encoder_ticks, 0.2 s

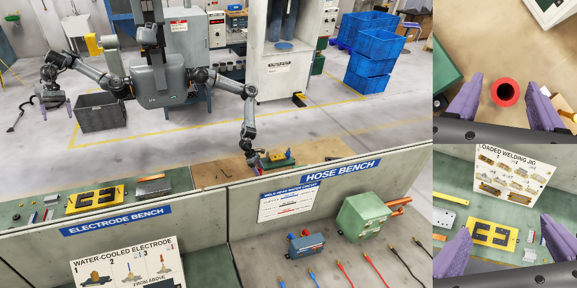R joints 60 135 -31 127 -64 31 -92, 301 -520 1444, 59 -1 -81, 34 -90 26, 94. L joints 27 68 -63 94 -32 -46 -47, 453 514 908, 39 37 -84, 69 -73 0, 59. Torso joints 590. Base. Camera 1512 -48 2072, -76 20 -62, 28 96 -3
2731,3587,1700,3498,1323,2405,998,94,2357,2826,1332,3114,1682,1521,1508,59,590,0,0,2048

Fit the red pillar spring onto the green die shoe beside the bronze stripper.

2731,3587,1700,3498,1323,2405,998,94,2356,2825,1330,3112,1687,1521,1506,19,590,0,0,2048
